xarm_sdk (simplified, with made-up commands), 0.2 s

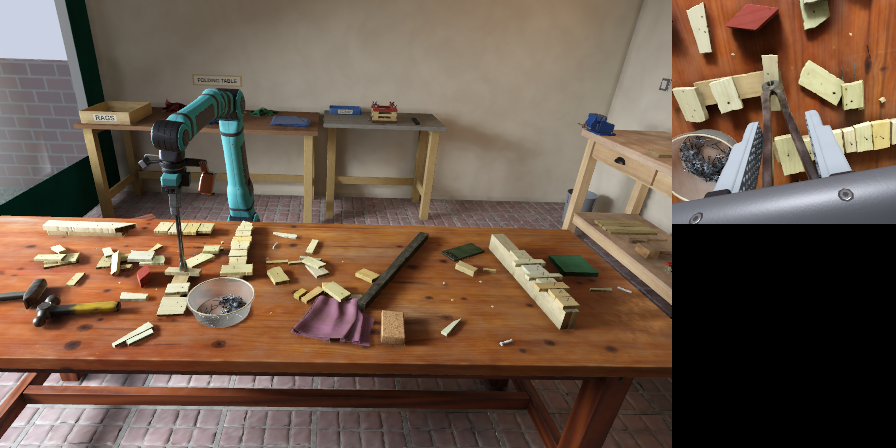R 699 -68 1013, -5 -7 -100, -99 -11 5, 39. Base. Camera 1882 378 1543, -90 3 -44, 2 100 4
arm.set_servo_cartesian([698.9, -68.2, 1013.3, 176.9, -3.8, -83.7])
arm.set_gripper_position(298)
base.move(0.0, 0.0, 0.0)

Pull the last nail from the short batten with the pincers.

arm.set_servo_cartesian([693.7, -34.3, 997.9, 174.1, -12.4, -83.3])
arm.set_gripper_position(383)
base.move(0.1, -0.1, 0.0)
